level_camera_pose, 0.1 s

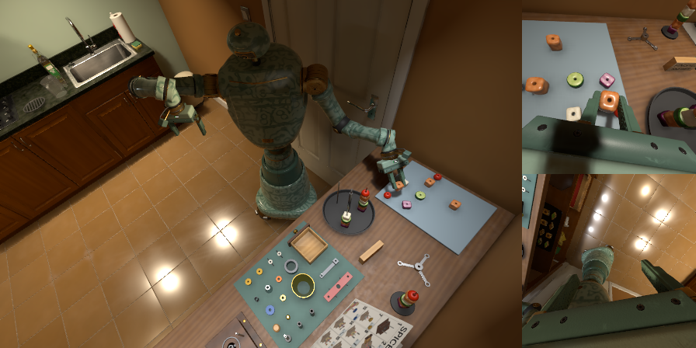R -423 700 757, 0 100 0, -99 0 16, 110. L 402 1028 617, 22 71 -66, -95 0 -32, 30. Base. Camera 1980, -15 80 58, 98 19 0
R394675439500600500401500516110 L601757404522571434405500468030 B500500500

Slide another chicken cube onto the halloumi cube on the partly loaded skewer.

L592747399531571436410500457029
